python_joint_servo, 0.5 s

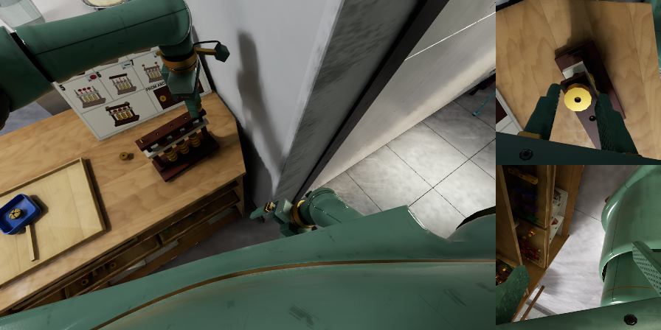R joints -15 29 -27 116 60 -70 85, 238 -107 676, 9 56 -82, -63 -61 -48, 110. L joints 92 9 -93 72 117 -102 171, 538 20 915, 0 0 -100, -97 25 0, 38. Torso joints 307. Camera 139 -16 1322, 44 -11 -89, -25 -97 0
right.servo_j([-0.257, 0.502, -0.474, 2.018, 1.051, -1.214, 1.484])
right.gripper.move(0.110)
left.servo_j([1.611, 0.161, -1.615, 1.258, 2.048, -1.786, 2.980])
left.gripper.move(0.038)
torso.move(0.307)

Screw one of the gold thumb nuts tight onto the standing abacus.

right.servo_j([-0.256, 0.501, -0.474, 2.019, 1.050, -1.216, 1.486])
left.servo_j([2.014, -0.003, -2.298, 1.257, 2.495, -1.208, 3.016])
